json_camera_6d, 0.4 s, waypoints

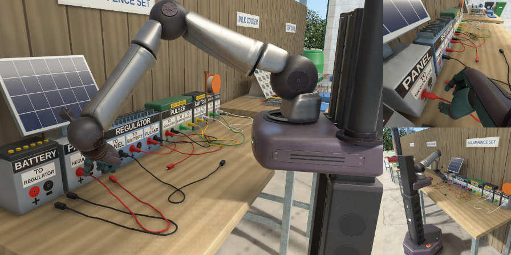R -285 123 867, -49 70 53, 55 -23 81, 15, tips 15 26 124, 15 68 125, 7 43 74, -10 40 66, -22 39 59. Base. Camera 425, 0 -96 -27
{"arm": {"position": [-0.285, 0.123, 0.867], "rotation": [-0.683, -0.679, 0.271, 0.546, -0.227, 0.806], "gripper": 0.015, "thumb": [0.015, 0.026, 0.124], "index": [0.015, 0.068, 0.125], "middle": [0.007, 0.043, 0.074], "ring": [-0.010, 0.040, 0.066], "little": [-0.022, 0.039, 0.059]}, "base": [0.000, 0.000, 0.000]}

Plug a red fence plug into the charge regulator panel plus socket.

{"arm": {"position": [-0.227, 0.120, 0.896], "rotation": [-0.547, -0.726, 0.417, 0.736, -0.180, 0.653], "gripper": 0.014, "thumb": [0.015, 0.026, 0.124], "index": [0.015, 0.068, 0.125], "middle": [0.006, 0.044, 0.074], "ring": [-0.010, 0.040, 0.066], "little": [-0.021, 0.039, 0.059]}, "base": [0.000, 0.000, 0.000]}
